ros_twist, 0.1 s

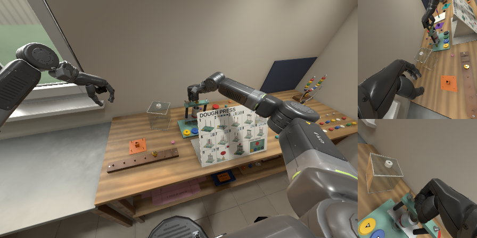R 658 -254 216, 17 6 -98, 93 33 18, 0, tips 21 44 80, 17 51 126, 6 44 74, -10 40 67, -22 39 60. L 588 175 333, 0 0 -100, -58 82 0, 27, tips 15 -26 125, 24 -68 125, 6 -68 125, -10 -40 66, -21 -39 59. Base. Head -15 42. Camera 79 -22 633, 71 -19 -68, -26 -97 0

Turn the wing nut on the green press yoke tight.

right_twist: {linear: {x: 0.016, y: 0.040, z: 0.055}, angular: {x: 0.00, y: 0.00, z: 0.00}}
right_gripper: {position: 0.000}
right_thumb: {thumb_x: 0.000, thumb_y: 0.000, thumb_z: 0.000}
right_index: {index_x: 0.000, index_y: 0.000, index_z: 0.000}
right_middle: {middle_x: 0.000, middle_y: 0.000, middle_z: 0.000}
right_ring: {ring_x: 0.000, ring_y: 0.000, ring_z: 0.000}
right_little: {little_x: 0.000, little_y: 0.000, little_z: 0.000}
left_twist: {linear: {x: 0.000, y: 0.000, z: 0.000}, angular: {x: 0.00, y: 0.00, z: 0.00}}
left_gripper: {position: 0.027}
left_thumb: {thumb_x: 0.000, thumb_y: 0.000, thumb_z: 0.000}
left_index: {index_x: 0.000, index_y: 0.000, index_z: 0.000}
left_middle: {middle_x: 0.000, middle_y: 0.000, middle_z: 0.000}
left_ring: {ring_x: 0.000, ring_y: 0.000, ring_z: 0.000}
left_little: {little_x: 0.000, little_y: 0.000, little_z: 0.000}
cmd_vel: {linear: {x: 0.000, y: 0.000}, angular: {z: 0.00}}
head: {pan: 0.00, tilt: 0.00}
